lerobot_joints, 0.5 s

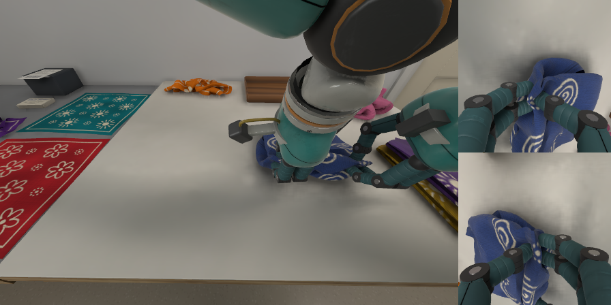R joints 36 66 -47 134 -138 76 71, 388 -221 850, 43 11 -90, -90 2 -43, 3, tips 0 -9 143, 12 12 145, -12 11 145. L joints 93 17 -94 102 -127 74 115, 399 -94 846, 44 -9 -89, 90 2 44, 0, tips 0 7 142, 12 -9 146, -12 -7 145. Torso joints 486. Base. Head 0 42. Camera 192 0 1049, 74 0 -67, 0 -100 0
{"right_j1.pos": 35.8, "right_j2.pos": 66.3, "right_j3.pos": -46.7, "right_j4.pos": 133.7, "right_j5.pos": -137.8, "right_j6.pos": 75.8, "right_j7.pos": 70.6, "right_grip.pos": 2, "right_thumb_x.pos": 0.0, "right_thumb_y.pos": -8.8, "right_thumb_z.pos": 142.9, "right_index_x.pos": 11.5, "right_index_y.pos": 11.5, "right_index_z.pos": 145.3, "right_middle_x.pos": -11.5, "right_middle_y.pos": 11.1, "right_middle_z.pos": 145.1, "left_j1.pos": 92.6, "left_j2.pos": 16.9, "left_j3.pos": -94.4, "left_j4.pos": 102.3, "left_j5.pos": -127.4, "left_j6.pos": 74.0, "left_j7.pos": 114.7, "left_grip.pos": 0, "left_thumb_x.pos": 0.0, "left_thumb_y.pos": 6.9, "left_thumb_z.pos": 142.4, "left_index_x.pos": 11.5, "left_index_y.pos": -9.0, "left_index_z.pos": 145.5, "left_middle_x.pos": -11.5, "left_middle_y.pos": -7.0, "left_middle_z.pos": 144.7, "t1.pos": 485.9, "forward.pos": 0.0, "left.pos": 0.0, "turn_left.pos": 0.0, "pan.pos": -0.1, "tilt.pos": 42.0}

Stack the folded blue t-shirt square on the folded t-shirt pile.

{"right_j1.pos": 41.3, "right_j2.pos": 67.0, "right_j3.pos": -43.9, "right_j4.pos": 131.2, "right_j5.pos": -127.2, "right_j6.pos": 78.9, "right_j7.pos": 67.7, "right_grip.pos": 0, "right_thumb_x.pos": 0.0, "right_thumb_y.pos": 11.9, "right_thumb_z.pos": 130.9, "right_index_x.pos": 11.5, "right_index_y.pos": -7.5, "right_index_z.pos": 136.3, "right_middle_x.pos": -11.5, "right_middle_y.pos": -7.9, "right_middle_z.pos": 137.1, "left_j1.pos": 94.9, "left_j2.pos": 20.2, "left_j3.pos": -90.6, "left_j4.pos": 101.3, "left_j5.pos": -119.5, "left_j6.pos": 73.1, "left_j7.pos": 107.2, "left_grip.pos": 0, "left_thumb_x.pos": 0.0, "left_thumb_y.pos": -12.8, "left_thumb_z.pos": 130.5, "left_index_x.pos": 11.5, "left_index_y.pos": 9.5, "left_index_z.pos": 136.3, "left_middle_x.pos": -11.5, "left_middle_y.pos": 9.3, "left_middle_z.pos": 136.7, "t1.pos": 485.9, "forward.pos": 0.0, "left.pos": -0.2, "turn_left.pos": 0.0, "pan.pos": -0.2, "tilt.pos": 42.0}
